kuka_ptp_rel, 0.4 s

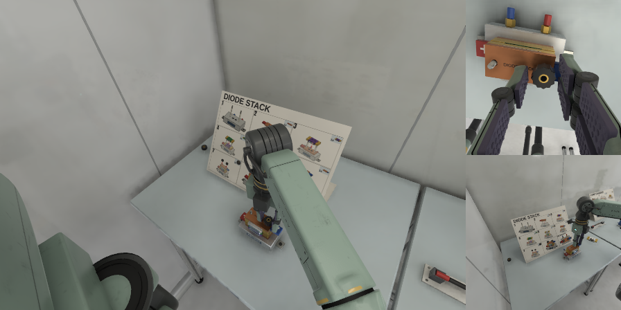R joints 71 105 -64 128 -62 100 45, 558 -19 100, 0 0 -100, 30 -95 0, 32. Torso joints 602. Base. Camera 322 -221 612, 45 59 -67, 72 -68 -11

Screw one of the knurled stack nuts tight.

PTP_REL {A1 0.16, A2 0.21, A3 0.03, A4 0.00, A5 0.23, A6 -0.12, A7 -47.91}
